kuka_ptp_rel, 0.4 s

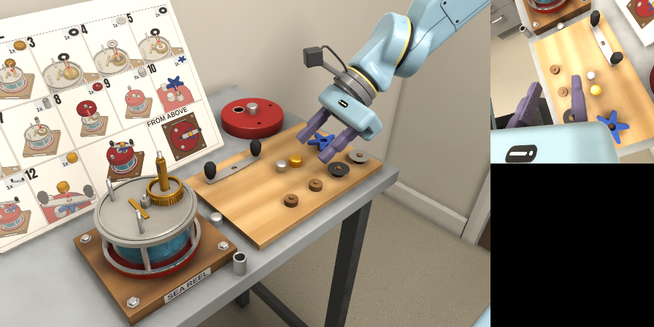R joints 52 52 60 126 28 19 60, 497 88 93, 19 76 -62, 97 -24 1, 48. Torso joints 474. Camera 137 515 449, 62 -52 -59, -65 -76 -1

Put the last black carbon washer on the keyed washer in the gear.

PTP_REL {A1 5.81, A2 2.60, A3 -2.80, A4 0.63, A5 -3.39, A6 2.43, A7 -4.81}
